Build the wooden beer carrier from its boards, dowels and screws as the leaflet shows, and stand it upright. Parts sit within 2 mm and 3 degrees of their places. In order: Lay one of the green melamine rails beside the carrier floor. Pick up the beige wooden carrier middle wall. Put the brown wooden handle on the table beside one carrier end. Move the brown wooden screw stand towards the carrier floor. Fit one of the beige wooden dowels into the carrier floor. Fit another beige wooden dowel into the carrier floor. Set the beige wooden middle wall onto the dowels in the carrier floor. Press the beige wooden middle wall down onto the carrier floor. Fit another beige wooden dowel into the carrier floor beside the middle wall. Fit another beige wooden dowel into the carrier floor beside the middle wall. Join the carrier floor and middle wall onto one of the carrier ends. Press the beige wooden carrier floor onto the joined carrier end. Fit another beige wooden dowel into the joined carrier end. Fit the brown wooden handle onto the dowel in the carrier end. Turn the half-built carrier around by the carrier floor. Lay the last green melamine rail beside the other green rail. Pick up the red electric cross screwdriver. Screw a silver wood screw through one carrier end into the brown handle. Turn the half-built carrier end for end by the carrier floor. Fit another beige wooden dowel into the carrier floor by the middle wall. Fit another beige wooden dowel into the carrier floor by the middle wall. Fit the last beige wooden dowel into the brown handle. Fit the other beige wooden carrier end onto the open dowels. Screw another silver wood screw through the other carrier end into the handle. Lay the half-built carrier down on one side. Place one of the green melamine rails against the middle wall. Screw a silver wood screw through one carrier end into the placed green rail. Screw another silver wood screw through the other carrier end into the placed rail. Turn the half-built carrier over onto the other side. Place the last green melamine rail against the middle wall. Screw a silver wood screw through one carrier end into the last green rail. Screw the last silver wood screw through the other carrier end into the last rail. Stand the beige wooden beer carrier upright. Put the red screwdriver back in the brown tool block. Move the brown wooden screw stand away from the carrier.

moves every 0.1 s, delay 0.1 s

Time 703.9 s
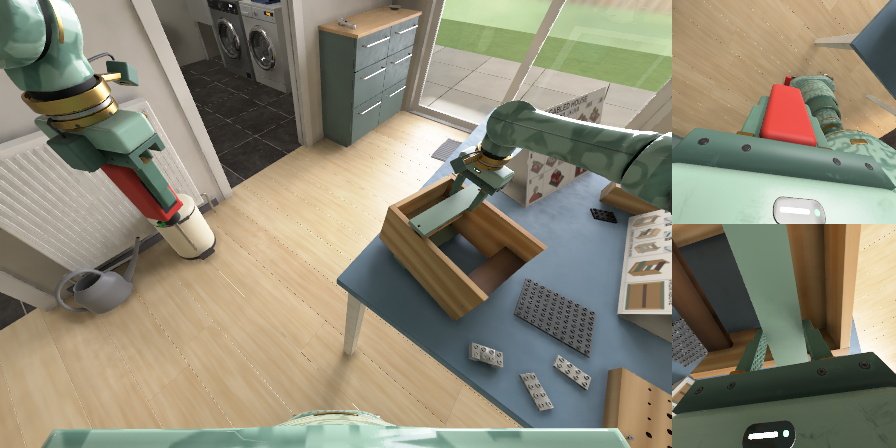C551 R582618365496600505445493583049e605547294 L432569317502600500596498474042e376521271 E500550

hold
R500501499
hold
R500501499499500500500
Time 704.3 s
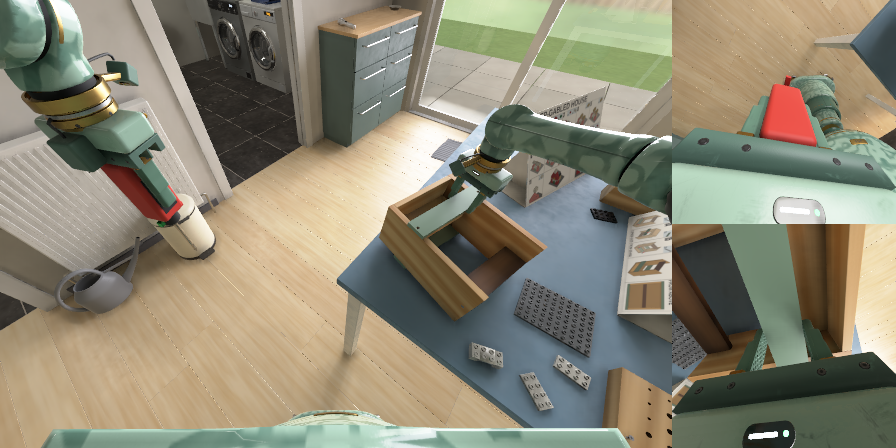C551 R581619365496600506445493583049e604548294 L432569317502600500596498474042e376521271 E500550

hold
hold
R501501499500500500521
hold
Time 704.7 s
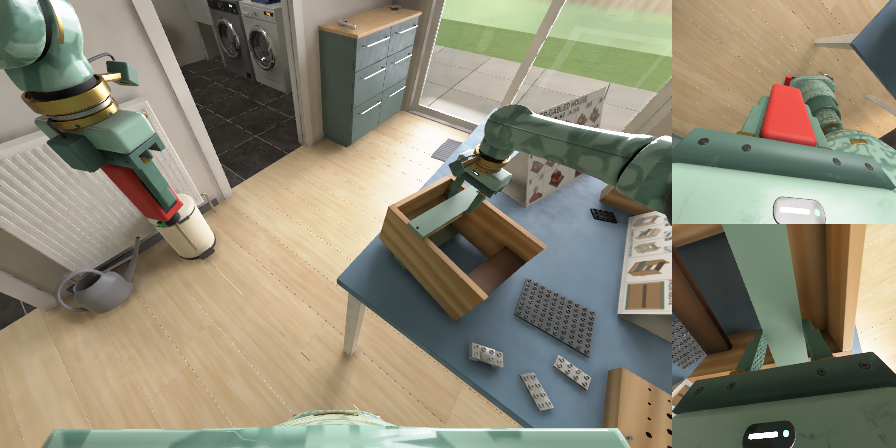C551 R581619365496600505445493583052e604548294 L432569317502600500596498474042e376521271 E500550

hold
hold
hold
hold
R500489499
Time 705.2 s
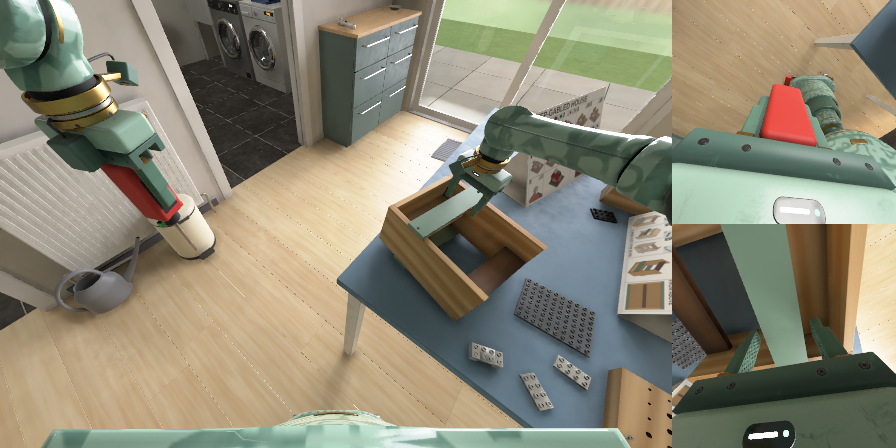C551 R582620365496600505445493583070e604548294 L432569317502600500596498474042e376521271 E500550

R500477497
R499468489
R497467479499500500500
R494471467
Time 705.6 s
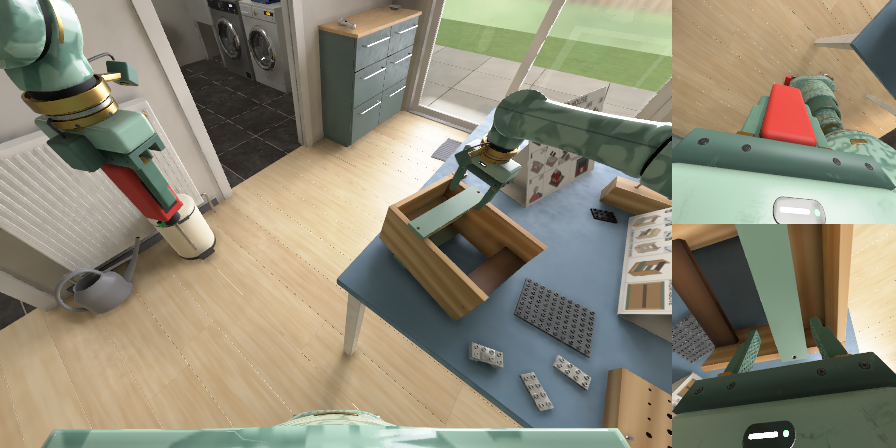C551 R581608360496600505445494583070e610542291 L432569317502600500596498474042e376521271 E500550

R490477459498500499500e523481480
R489481454
R489481453498500499500
R489481452497500499500
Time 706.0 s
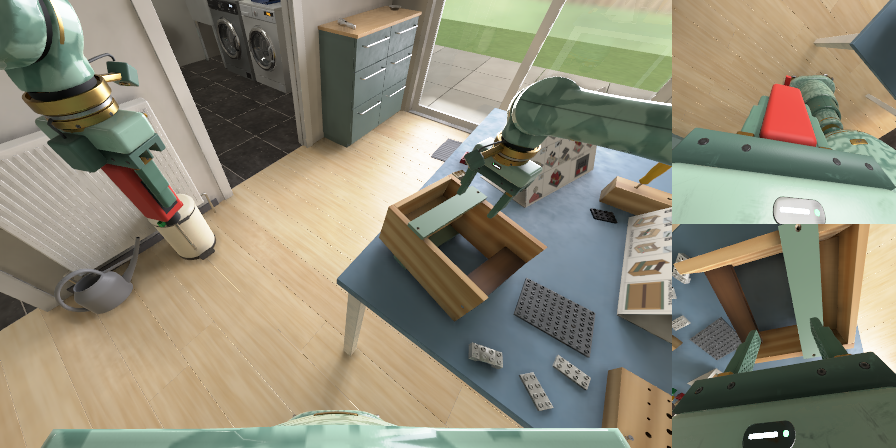C551 R577600342498600504445495583070e620535281 L432569317502600500596498474042e376521271 E500550

R489481453
R489482455497500500500
R490483457497500499500
R492486464
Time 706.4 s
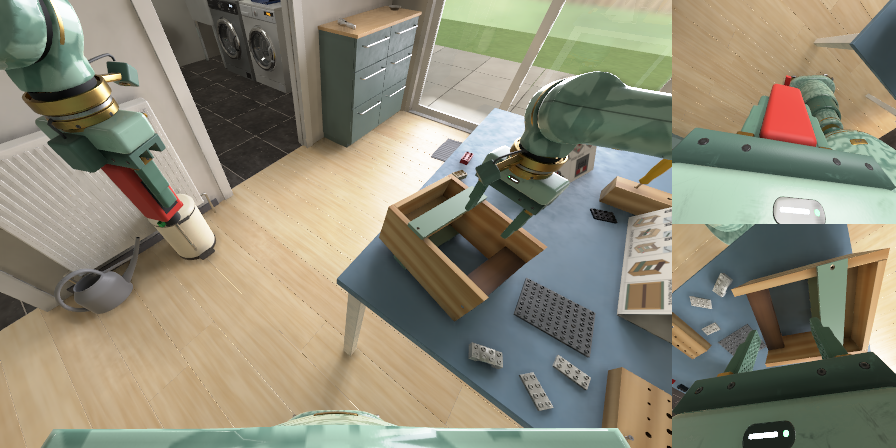C551 R572592324500600502445498583070e625531273 L432569317502600500596498474042e376521271 E500550

R494490473
R496495485
hold
R500499499
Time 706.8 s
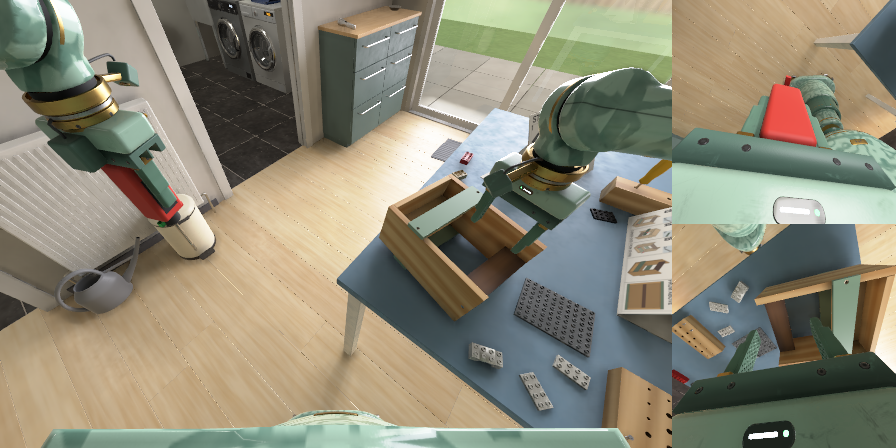C551 R571589317500600501445499583070e627530270 L432569317502600500596498474042e376521271 E500550

hold
hold
R500500499 B501502494
B502505483
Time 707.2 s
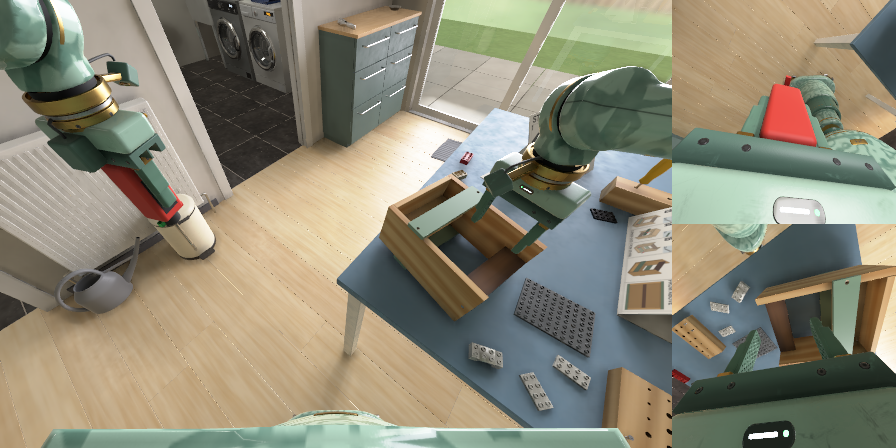C551 R571589317500600501445499583070e627530271 L432569317502600500596498474042e376521271 E500550

B503508470
B505511458
B506514447
B507517438
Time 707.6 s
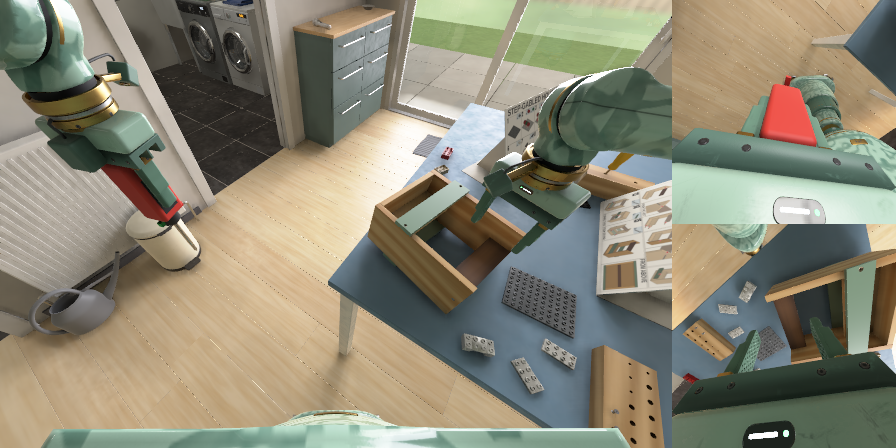C551 R571589317500600500445500583070e627530271 L432569317502600500596498474042e376521271 E500550

B508519431
B509520425
B510521422
B510522420
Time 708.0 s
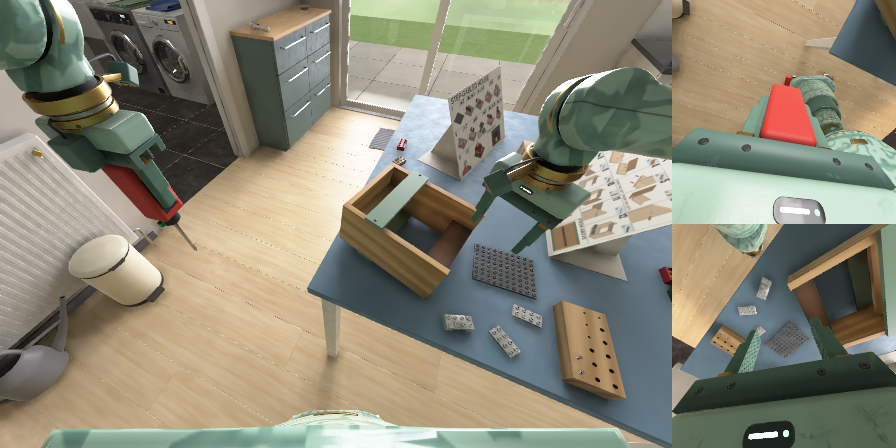C551 R571589317500600501445500583070e627530274 L432569317502600500596498474042e376521267 E500550

B510521421
B509520425
B508518432
B507516439
